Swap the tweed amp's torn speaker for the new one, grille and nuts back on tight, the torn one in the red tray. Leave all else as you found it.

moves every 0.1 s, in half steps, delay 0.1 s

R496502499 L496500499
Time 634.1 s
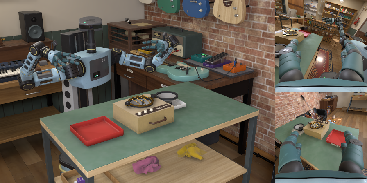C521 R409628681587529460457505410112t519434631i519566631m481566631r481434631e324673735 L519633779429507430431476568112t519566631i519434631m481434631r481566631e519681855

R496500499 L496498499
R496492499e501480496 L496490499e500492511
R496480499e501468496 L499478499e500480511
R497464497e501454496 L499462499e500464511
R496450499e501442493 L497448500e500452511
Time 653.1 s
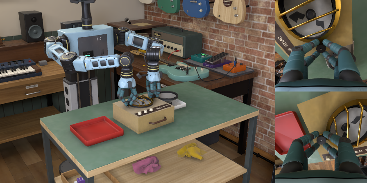C521 R485668644500600500594500535007t519488631i519511631m481511631r481489631e412623666 L518668669500600500472500596006t519511631i519489631m481489631r481511631e523622745

Rt500504500i500495500m500495500r500505500 L497500503t500495500i500505500m500505500r500495500
R499502501500492500500t500504500i500495500m500495500r500505500 L497500503500492500500t500495500i500505500m500505500r500495500
R499502501500454500500t500504500i500496500m500501500r500501500 L497500503500454500500t500497498i500506497m500507497r500494497
R497502503500408500500t500504499i500493497m500493497r500508497 L497500503500410500500t500489495i500517492m500517492r500483492
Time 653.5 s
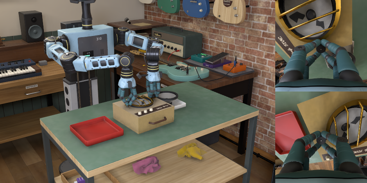C521 R485668644500600500593500536000t519492631i519507632m481508632r481492632e412623666 L518668669500600500470500595000t519506632i519492632m481492632r481508632e523622745

R497502503500370500500t500512494i500481489m500480490r500520489 L497502503500374500500t500485492i500523487m500524487r500477487
R497500503500352500500t500518489i500471481m500470482r500530481 L497500503500354500500t500484491i500525485m500525485r500476485
R497500503500346500500t500521487i500468477m500469478r500532477 L497500503500348500500t500482490i500527483m500526483r500475484
R497498503500342500500r500530478 L497500503500344500500t500482489i500528481m500528480r500474482
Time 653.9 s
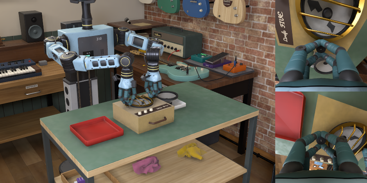C521 R485668644500600500554500584000t519497629i519504630m481504630r481496630e412622666 L518668669500600500420500560000t519503630i519496630m481496631r481503630e523622745

R497498503500342500500t500518489 L497500503500344500500t499480488i500530478m500531477r500471479
R497500503500342500500 L497500503500344500500e493512496
R497500503500342500500 L497500503499344499500
R497500503500340500500 L497500503499344499500
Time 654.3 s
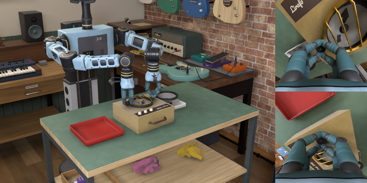C521 R485668644500600500465500594000t519497628i519504631m481503630r481496630e411620666 L518668669500600500404500473000t519502629i519496630m481496631r481503629e522624745

R497500503500340500500 L497500503500342500500t500481488
R497500503500340500500 L497500503500342500500
R497500503500342500500i500468477 L499500504500342500500
R496500502500342500500 L499500504500344500500
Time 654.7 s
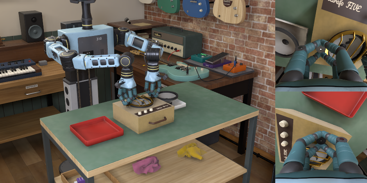C521 R485668644500600500411500546000t519498628i519505631m481503630r481495631e411620666 L518668669500600500445500416000t519502629i519496630m481495631r481502629e522625745

R496500502500342500500r500532477 L499500504500344500500
R496500502500342500500t499516491m500472480 L497500503500344500500
R497500503500340500500i500467476 L497500503500342500500e488514492
R497500503501340499500 L497500503500342500500
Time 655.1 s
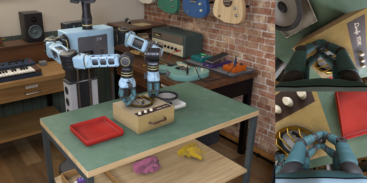C521 R485668644500600500406500466000t519498628i519506632m481502629r481494631e411619666 L518668669500600500523500403000t519503630i519495631m481495631r481502629e521627745

R497500503501340499500 L497500503500342500500i500532477
R497500503500342500500 L497500503500344500500
R497500503500342500500 L497500503500344500500
R497500503500342500500 L497500503500344500500
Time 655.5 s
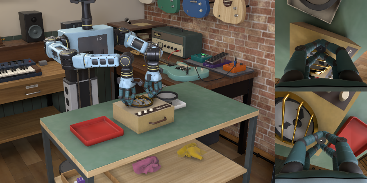C521 R485668644500600500462500408000t519498628i519507632m481502629r481494631e411618665 L519668669500600499587500451000t519503630i519494631m481494631r481502629e520629745

R497500503500340500500 L496500504501342501500
R497500503500340500500 L497500503501342501500
R497500503500340500500r500534475 L497500503500342500500r500474481
R497500503500350500500 L499500504500350500500e486514492
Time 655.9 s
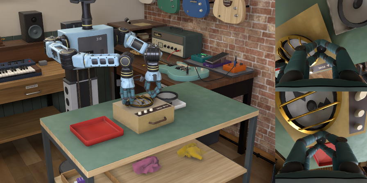C521 R485668644500600500542500409000t519498628i519507632m481501629r481494632e411617665 L518668669500600500595500530000t519503630i519494631m481494632r481501628e519631744

R497500503500388500500 L499500504500388500500
R497500503500432500500
Lm500535475
Rt500511494i500473482m500480487r500528482 Lt499485492i500526484m500529482r500480488
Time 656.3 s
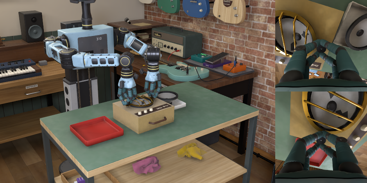C521 R485668644500600500585500447000t519498628i519507632m481501629r481492632e411617665 L518668669500600500564500577000t519503630i519494631m481493632r481499628e518633743

Rt500510495i500474484m500482489r500527484 L497500503t499486493i500524485m500526484r500484490
hold
Ri500474484r500526484
R497500503500502500500t499505497i500481489m500490494r500519489 L497500503499502499500t500491495i500517490m500520488r500490494
R497500503500512500500t499495501i500496496m500503500r500505496 L497500503499512499500t500502499i500503496m500506495r500504500
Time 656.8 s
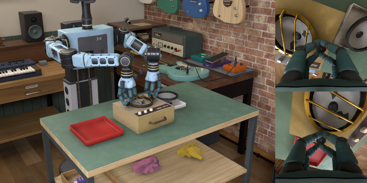C521 R485668644500600500586500449000t519498628i519507632m481501628r481492632e411617665 L518668669500600500562500578000t519504630i519494631m481491633r481500628e518633743

R497500503500550500500t499488503i500506499m500513503r500493499 L497502503500548500500t500510501i500493499m500496498r500514503
R497500503500594500500i500507499m500514503r500493499 L499500504500592500500t499510501i500492500m500495498r500514503
R497502503500630500500t500492502i500507500m500510502r500494500 L500500506500628500500r500512503
R497502503500648500500e504510504 L499500504500646500500m500497500r500509502
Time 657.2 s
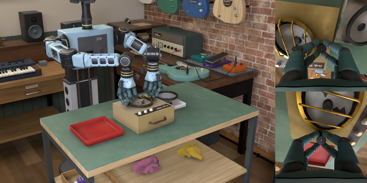C521 R485668644500600500569500428009t518487631i519512631m481511631r481488631e411617665 L518668669500600500581500559009t519513631i519488631m481488631r481510630e518633743

R499502501500654500500 L500500503500652500500r500504501
R497502500500656500500 L499502501500654500500r500501500
R499502501500658500500 L499502501500656500500
R497500503499658499500 L499500501500656500500
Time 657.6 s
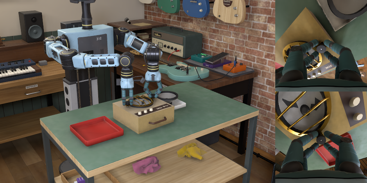C521 R485668644500600500497500400014t519485631i519515631m481514631r481486631e411618666 L518668669500600500599500484013t518515631i519486631m481486631r481515631e520630744

R497500503497658500500 L499500501500656500500
R497500503500658500500 L497500503500656500500
R497502503500658500500 L497500503500656500500e500492500
R497502503500658500500 L500502503500656500500
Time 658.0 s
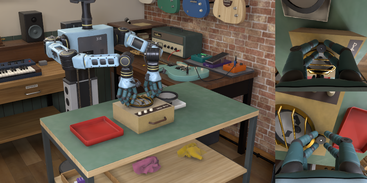C521 R485668644500600500424500435014t519485631i519515631m481514631r481486631e411619666 L518668669500600500556500417013t518515631i519486631m481486631r481515631e521627744

R497502503500658500500 L499502501500656500500
R499500501500658500500 L499502501500656500500
R499500501500658500500 L497500503499656501500
R499500501500658500500 L497500503499656501500
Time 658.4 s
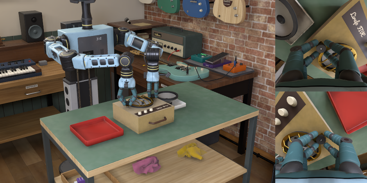C521 R485668644500600500401500511014t519485631i519515631m481514631r481486631e411619666 L518668669500600501478501402013t518515631i519486631m481486631r481515631e521626744

R497502503500658500500 L497500503499656501500
R497502503500658500500 L500500503499656499500
R497502503500658500500 L500500503499656499500
R496500502500658500500 L500502503500656500500
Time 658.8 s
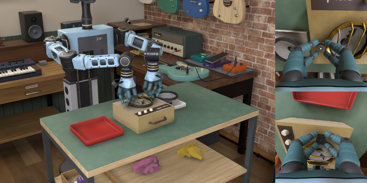C521 R485668644500600500450500586014t519485631i519515631m481514631r481486631e411620666 L518668669500600500409500458013t518515631i519486631m481486631r481515631e522624745

R499500501500658500500 L499502501500656500500
R499500501500658500500 L499500501500656500500
R499502501500658500500 L499500501500656500500
R497502503500658500500e509510505 L497500503500656500500
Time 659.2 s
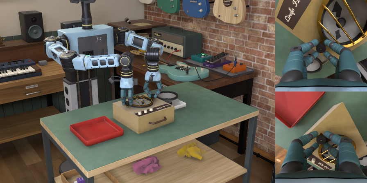C521 R485668644500600500530500596014t519485631i519515631m481514631r481486631e411621666 L518668669500600500407500538013t518515631i519486631m481486631r481515631e523622745

R497502503500658500500 L497502503500656500500
R497502503500650500500 L497500503500648500500
R497500503500612500500 L499500501500612500500
R497500503500568500500
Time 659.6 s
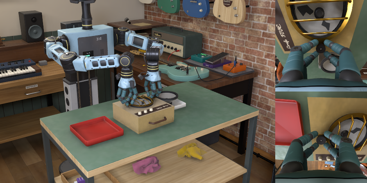C521 R485668644500600500584500554014t519485631i519515631m481514631r481486631e412622666 L518668669500600500453500588013t518515631i519486631m481486631r481515631e523621746

hold
hold
hold
hold
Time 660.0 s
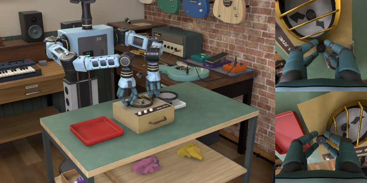C521 R485668644500600500594500535014t519485631i519515631m481514631r481486631e412623666 L518668669500600500472500596013t518515631i519486631m481486631r481515631e523621745

Rt500506500i500495500m500495500r500505500 Lt500496500i500505500m500504500r500496500
hold
Rt500506500i500495500m500495500r500505500 Lt500496500i500505500m500504500r500496500
Rt500506500i500495500m500495500r500505500 Lt500496500i500505500m500504500r500496500
Rt500505500i500495500m500495500r500505500 Lt500496500i500505500m500504500r500496500
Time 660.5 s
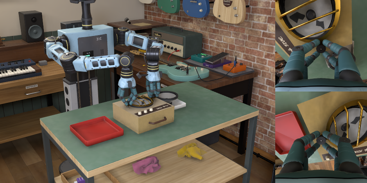C521 R485668644500600500594500535003t519491631i519510631m481510631r481490631e412623666 L518668669500600500472500596004t518510631i519490631m481489631r481511631e523621745

R499502501500492500500i500495500m500499500r500503500 L497502503500492500500t500496500i500505500m500505500r500496500
R499502501500454500500t500504498i500496498m500495498r500505498 L497502503500454500500t500496500m500505500r500496500
R499502501500408500500t500511495i500486493m500484493r500515493 L497502503500410500500r500496500
R497500503500372500500t500513493i500482490m500481490r500519490 L497502503500374500500t500497498i500506497m500506497r500495498e494510497
